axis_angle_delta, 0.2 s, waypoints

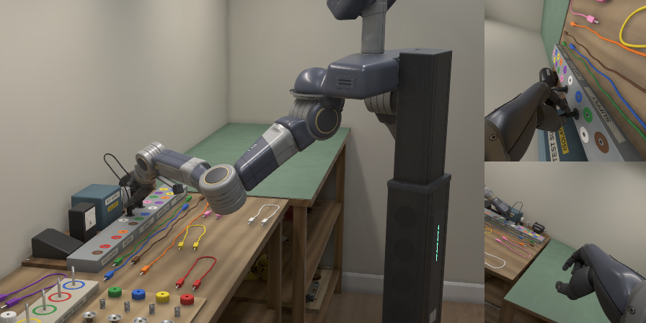R 358 -362 242, 23 36 -91, 88 32 35, 14, tips 15 26 125, 15 67 125, 6 44 74, -10 40 66, -21 39 60. L 613 297 63, 56 20 -81, -35 94 -2, 0, tips 1 -40 123, 17 -55 126, 7 -45 64, -10 -43 57, -22 -42 52. Base. Camera -784 1764 681, 55 -80 -24, -82 -57 0

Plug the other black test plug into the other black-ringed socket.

right position: 0.2 0.1 0.0; rotation: -0.46 0.89 -0.02 0.3; gripper: 1.4; thumb: 0.0 0.0 0.0; index: 0.0 0.0 0.0; middle: 0.0 0.0 0.0; ring: 0.0 0.0 0.0; little: 0.0 0.0 0.0
left position: 0.2 0.5 -1.4; rotation: 0.34 0.94 0.02 1.4; thumb: 1.4 -0.8 -0.2; index: 0.1 1.0 -0.5; middle: 0.0 0.1 0.4; ring: 0.0 0.1 0.2; little: 0.1 0.2 0.2
base: 0.0 0.0 0.0
